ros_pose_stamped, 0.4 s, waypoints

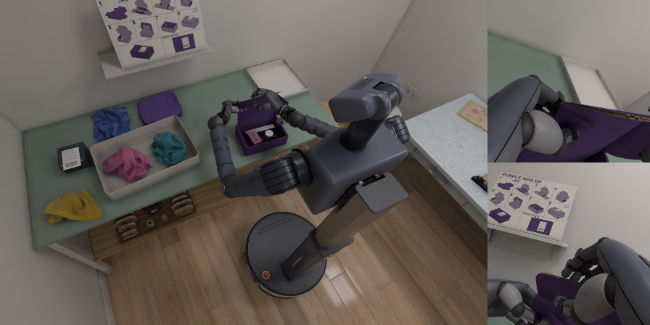R 562 48 1084, 65 53 -54, 65 -2 76, 26, tips 15 26 124, 21 68 125, 4 68 125, -13 68 122, -28 71 109. L 615 74 996, -5 -94 -34, -100 3 8, 3, tips 15 -38 123, 20 -56 125, 4 -56 124, -12 -57 121, -27 -57 109. Base. Camera -228 527 2001, 46 -27 -85, -41 -91 6
right_pose: {position: {x: 0.5618, y: 0.0484, z: 1.0835}, orientation: {x: 0.543, y: 0.691, z: 0.466, w: 0.102}}
right_gripper: {position: 0.0263}
right_thumb: {thumb_x: 0.0147, thumb_y: 0.0264, thumb_z: 0.1242}
right_index: {index_x: 0.0208, index_y: 0.0679, index_z: 0.1253}
right_middle: {middle_x: 0.0038, middle_y: 0.0675, middle_z: 0.1251}
right_ring: {ring_x: -0.0130, ring_y: 0.0678, ring_z: 0.1220}
right_little: {little_x: -0.0278, little_y: 0.0708, little_z: 0.1091}
left_pose: {position: {x: 0.6154, y: 0.0739, z: 0.9964}, orientation: {x: 0.586, y: -0.570, z: 0.377, w: 0.435}}
left_gripper: {position: 0.0027}
left_thumb: {thumb_x: 0.0147, thumb_y: -0.0385, thumb_z: 0.1232}
left_index: {index_x: 0.0205, index_y: -0.0559, index_z: 0.1252}
left_middle: {middle_x: 0.0044, middle_y: -0.0565, middle_z: 0.1238}
left_ring: {ring_x: -0.0116, ring_y: -0.0568, ring_z: 0.1209}
left_little: {little_x: -0.0274, little_y: -0.0574, little_z: 0.1090}
base: {forward: 0.0000, left: 0.0000, turn_left: 0.000}

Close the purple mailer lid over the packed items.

right_pose: {position: {x: 0.5417, y: 0.0366, z: 1.1140}, orientation: {x: 0.598, y: 0.701, z: 0.388, w: -0.001}}
right_gripper: {position: 0.0303}
right_thumb: {thumb_x: 0.0147, thumb_y: 0.0243, thumb_z: 0.1242}
right_index: {index_x: 0.0208, index_y: 0.0698, index_z: 0.1253}
right_middle: {middle_x: 0.0038, middle_y: 0.0698, middle_z: 0.1251}
right_ring: {ring_x: -0.0130, ring_y: 0.0700, ring_z: 0.1220}
right_little: {little_x: -0.0278, little_y: 0.0718, little_z: 0.1091}
left_pose: {position: {x: 0.6149, y: 0.0739, z: 0.9967}, orientation: {x: 0.587, y: -0.570, z: 0.382, w: 0.430}}
left_gripper: {position: 0.0005}
left_thumb: {thumb_x: 0.0183, thumb_y: -0.0639, thumb_z: 0.1113}
left_index: {index_x: 0.0196, index_y: -0.0414, index_z: 0.1190}
left_middle: {middle_x: 0.0050, middle_y: -0.0472, middle_z: 0.1182}
left_ring: {ring_x: -0.0117, ring_y: -0.0531, ring_z: 0.1194}
left_little: {little_x: -0.0274, little_y: -0.0577, little_z: 0.1088}
base: {forward: 0.0000, left: 0.0000, turn_left: 0.001}
